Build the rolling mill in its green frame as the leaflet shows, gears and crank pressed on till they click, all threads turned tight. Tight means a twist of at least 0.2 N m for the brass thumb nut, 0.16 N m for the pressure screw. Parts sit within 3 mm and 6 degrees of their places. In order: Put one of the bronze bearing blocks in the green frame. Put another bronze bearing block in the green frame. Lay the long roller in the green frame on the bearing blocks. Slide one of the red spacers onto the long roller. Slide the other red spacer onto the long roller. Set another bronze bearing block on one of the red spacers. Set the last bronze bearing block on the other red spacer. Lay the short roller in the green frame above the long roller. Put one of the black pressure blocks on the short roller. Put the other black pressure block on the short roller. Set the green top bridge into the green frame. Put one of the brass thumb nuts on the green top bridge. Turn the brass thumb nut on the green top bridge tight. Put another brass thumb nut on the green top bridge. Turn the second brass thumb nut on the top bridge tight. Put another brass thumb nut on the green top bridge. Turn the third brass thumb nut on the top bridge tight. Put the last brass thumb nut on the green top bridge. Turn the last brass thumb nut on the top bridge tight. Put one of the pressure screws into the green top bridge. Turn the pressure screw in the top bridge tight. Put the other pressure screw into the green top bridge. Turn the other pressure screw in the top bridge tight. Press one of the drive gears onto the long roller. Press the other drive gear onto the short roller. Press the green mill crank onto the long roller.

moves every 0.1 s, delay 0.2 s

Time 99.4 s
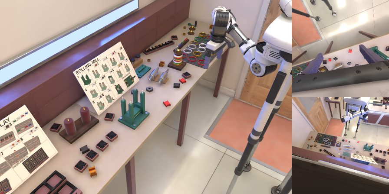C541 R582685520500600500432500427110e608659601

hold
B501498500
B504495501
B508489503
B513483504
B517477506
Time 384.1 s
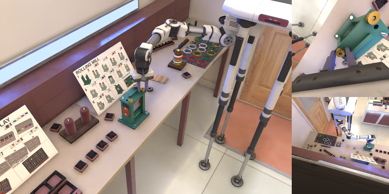C541 R494732525500600500404500471030e536679605

R500500500500439500500
R500500500500438500500
R500500500500438500500
R500500500500439500500
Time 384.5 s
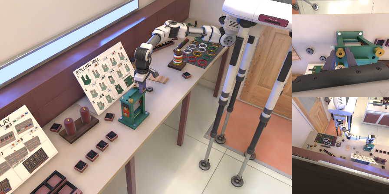C541 R494732525499600499471499404030e536681605

R500500500500443500491
R500500500500463500500
R500500500500485500500
hold
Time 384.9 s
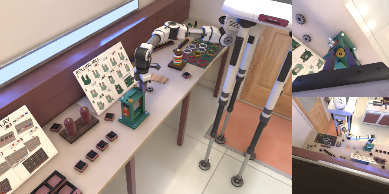C541 R494732525500600499551500414029e536682605

R499500500500504500500
R499500500500525500496
R499500500500547500500
R499500500500559500500
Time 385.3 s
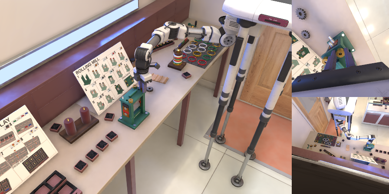C541 R494732525500600499551499414024e536682605

R499500500500562500500
R499500500500562500500
R499500500500562500500
R499500500500562500500
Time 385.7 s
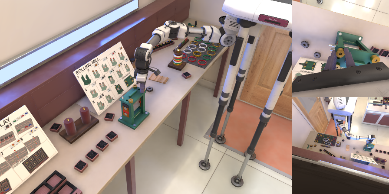C541 R494732524500600499473499404024e536681605

R499500500500562500500
R500500500500562500500
R500500500500563500500
R500500500500563500500
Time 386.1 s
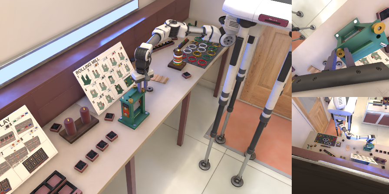C541 R494732524500600499414499449024e536679605

R500500500500562500500
R500500500500561500500
R500500500500561500500e502490497
R500500500500561500500
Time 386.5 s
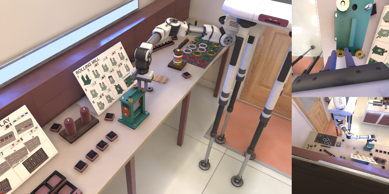C541 R494732524499600499410500544024e537677605

R500500500500561500500
R500500500500561500500
R500500500500562500500
R500500500500562500500
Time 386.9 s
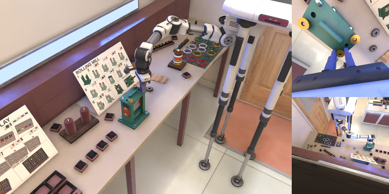C541 R494732525499600499476500597024e537674604

R500500500500561500500
R500500500500561500500
R500500500500561500500
R500500500500562500500
